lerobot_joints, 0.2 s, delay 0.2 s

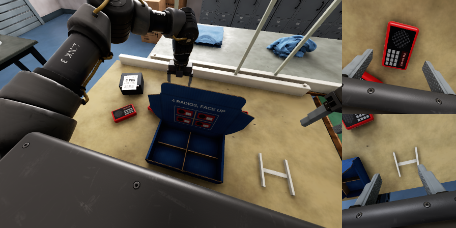R joints 145 47 -126 130 -73 32 -15, 393 -330 250, -1 0 -100, 1 -100 0, 70. L joints 105 6 -120 69 -68 24 -19, 620 124 83, 0 0 -100, 13 -99 0, 96. Torso joints 643. Base. Head 17 56. Camera 117 20 547, 54 16 -83, 29 -96 0
{"right_j1.pos": 145.4, "right_j2.pos": 47.1, "right_j3.pos": -126.3, "right_j4.pos": 130.1, "right_j5.pos": -73.3, "right_j6.pos": 32.0, "right_j7.pos": -14.8, "right_grip.pos": 64, "left_j1.pos": 104.6, "left_j2.pos": 6.1, "left_j3.pos": -120.1, "left_j4.pos": 68.8, "left_j5.pos": -68.4, "left_j6.pos": 23.9, "left_j7.pos": -19.1, "left_grip.pos": 88, "t1.pos": 643.4, "forward.pos": 0.0, "left.pos": 0.0, "turn_left.pos": 0.0, "pan.pos": 16.7, "tilt.pos": 56.0}

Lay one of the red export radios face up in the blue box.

{"right_j1.pos": 145.4, "right_j2.pos": 47.1, "right_j3.pos": -126.3, "right_j4.pos": 130.1, "right_j5.pos": -73.3, "right_j6.pos": 32.0, "right_j7.pos": -14.8, "right_grip.pos": 64, "left_j1.pos": 99.4, "left_j2.pos": 5.9, "left_j3.pos": -121.1, "left_j4.pos": 67.3, "left_j5.pos": -65.3, "left_j6.pos": 20.1, "left_j7.pos": -19.1, "left_grip.pos": 88, "t1.pos": 643.5, "forward.pos": 0.0, "left.pos": 0.0, "turn_left.pos": 0.0, "pan.pos": 16.6, "tilt.pos": 56.0}
